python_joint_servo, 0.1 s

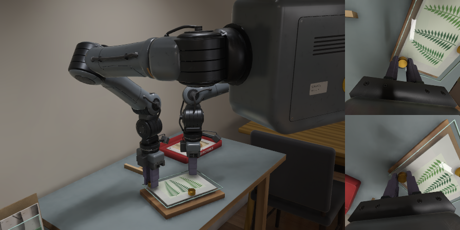R joints 68 4 -97 68 -73 -17 90, 459 15 55, 0 0 -100, -90 45 0, 25. L joints 85 30 -124 95 -54 -7 -100, 445 191 56, 0 0 -100, -96 -29 0, 25. Torso joints 643. Base. Camera -593 636 682, 84 -43 -32, -46 -89 -1
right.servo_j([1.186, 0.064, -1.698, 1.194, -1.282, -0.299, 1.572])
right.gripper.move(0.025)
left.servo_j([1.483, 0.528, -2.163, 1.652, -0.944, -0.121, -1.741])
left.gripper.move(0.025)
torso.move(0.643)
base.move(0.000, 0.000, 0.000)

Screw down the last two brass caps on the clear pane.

right.servo_j([1.180, 0.062, -1.683, 1.186, -1.300, -0.307, 2.042])
right.gripper.move(0.000)
left.servo_j([1.490, 0.523, -2.169, 1.652, -0.941, -0.118, -2.211])
left.gripper.move(0.000)
torso.move(0.642)
